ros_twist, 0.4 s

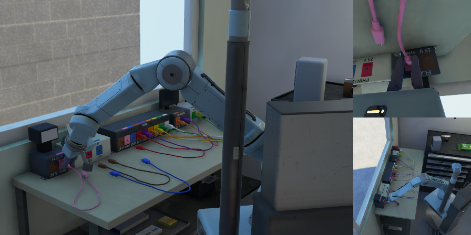R 351 611 44, 37 36 -86, -69 72 0, 17. Base. Camera -1134 525 651, 94 -17 -29, -18 -98 1

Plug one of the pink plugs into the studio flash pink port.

twist: {linear: {x: -0.001, y: -0.004, z: 0.035}, angular: {x: 0.00, y: 0.00, z: 0.00}}
gripper: {position: 0.017}
cmd_vel: {linear: {x: 0.000, y: 0.000}, angular: {z: 0.000}}
